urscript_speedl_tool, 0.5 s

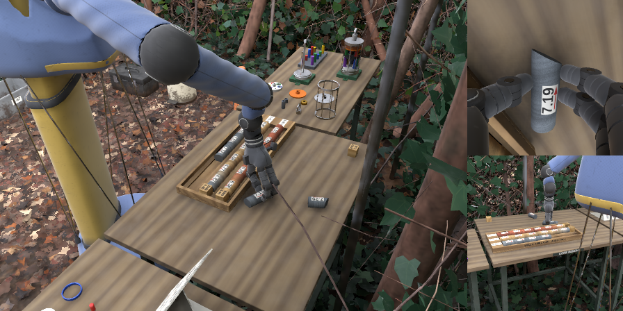R 66 924 999, 14 97 -22, 52 -26 -81, 30, tips 0 -26 176, 15 26 178, -15 27 178. Base. Camera 953, -2 61 79, 100 4 0

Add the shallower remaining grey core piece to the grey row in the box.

speedl(in_tool([0.000, 0.014, -0.063, 0.00, 0.00, 0.00]), a=5)
rq_move(233)
set_thumb([0.000, 0.025, -0.013])
set_index([0.000, -0.020, -0.007])
set_middle([0.000, -0.020, -0.007])
set_base([0.000, 0.000, 0.000])
